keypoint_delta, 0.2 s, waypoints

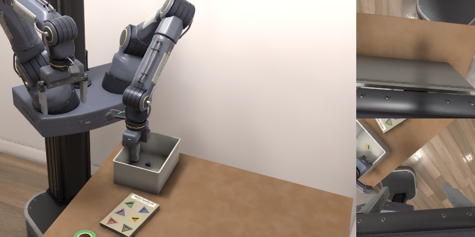R -274 787 1314, 0 100 0, -80 0 -60, 110. L -76 1053 1440, 0 100 0, 33 0 94, 0. Camera 1077, 3 53 85, 100 -6 0

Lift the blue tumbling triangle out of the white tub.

R500500500500500500500500500 L504502498500499501500499501
